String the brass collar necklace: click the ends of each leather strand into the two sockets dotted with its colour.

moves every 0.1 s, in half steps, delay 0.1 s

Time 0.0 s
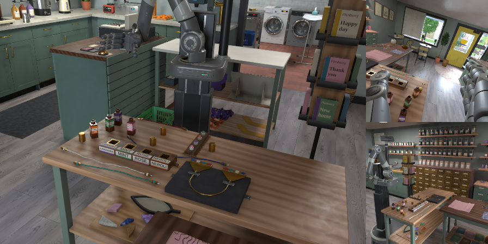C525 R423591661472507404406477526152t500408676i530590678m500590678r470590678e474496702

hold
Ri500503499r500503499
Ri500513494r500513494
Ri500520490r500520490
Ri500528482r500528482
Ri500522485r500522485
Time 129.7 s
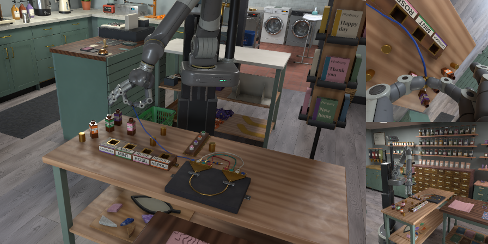C525 R450635586466593490410464475002t500484658i530597675m500509661r470597675e533497615

R512426484502488501500t500516489i500498501m500473480r500498501
R512426482502488499500
R512426482500488500500
R512426484500488500500
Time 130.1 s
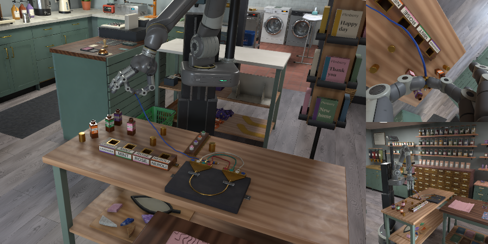C525 R452620582467593487413464467002t500484658i530596676m500509661r470596676e542492627

R512422482502488499500e545498533
R513418482502486501500e558508515
R515416479501486502500e552508514
R513418482500488500500e537504519
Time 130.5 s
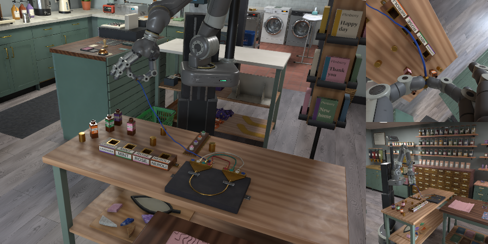C525 R456601578468593484417464458002t500484658i530595676m500509661r470595676e551491635

R510424485500488500500e526504520
R510430483500488500500
R512436482500488500500
R510440485502490499500
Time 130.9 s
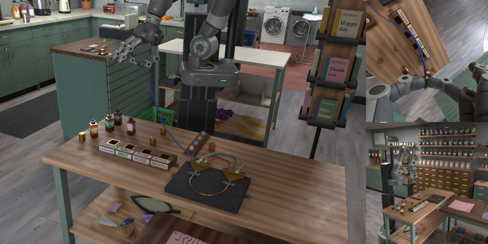C525 R459585575469593481421464450002t500484658i530595676m500509661r470595676e558492640

R509444487502492499500
R509446487500492500500
R513446486500490500500
R513446488500490500500
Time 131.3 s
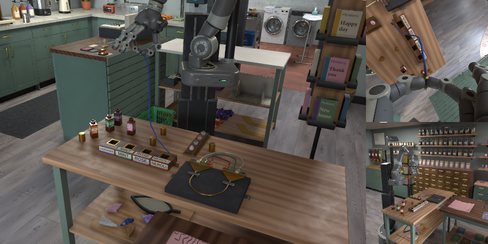C525 R461573572470593479425464445002t500484658i530595676m500509661r470595676e561492642

R513450488499492498500
R517454487499492498500
R519456486500492500500
R519456486500492500500e499498511
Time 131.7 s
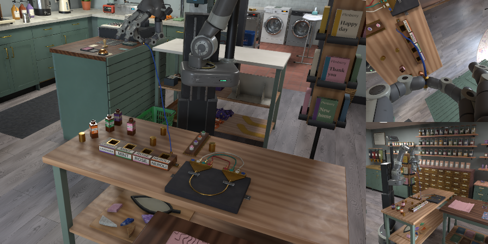C525 R465562569472593477429464440002t500484658i530595676m500509661r470595676e563493643

R521458486500492500500e497496511
R521462486500492500500
R525464485500492500500
R531464483502492499500
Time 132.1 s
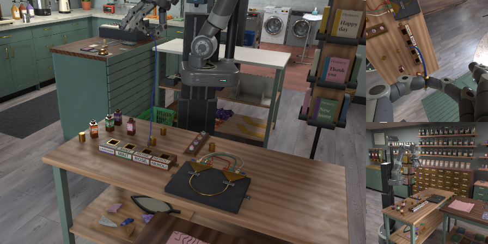C525 R469553566473593475433464436002t500484658i530595676m500509661r470595676e564492646

R534464482501492498500
R538464481499492498500
R546466479500490500500
R557468473500490500500
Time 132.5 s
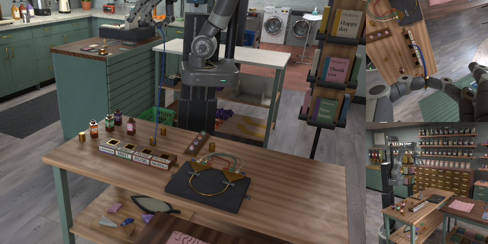C525 R476546562475593474436464432002t500484658i530595676m500509661r470595676e565493647

R568472470500490500500
R574478469500492500500e520508511
R582486468499492498500
R587494469499492498500
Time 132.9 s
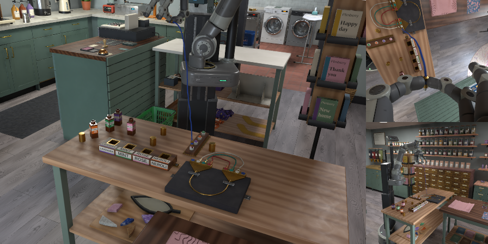C525 R493539555477593472442464427002t500484658i530595676m500509661r470595676e570495648

R590500466500492500500
R596504464500492500500e522510512
R598508466499494498500e521508515
R599510468499494498500e526514505
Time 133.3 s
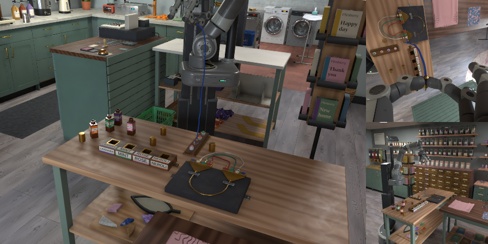C525 R514540548478593471446464424002t500484658i530595676m500509661r470595676e576498650

R600512465499494498500
R602512465500494500500
R600510465500494500500
R598510466499492498500
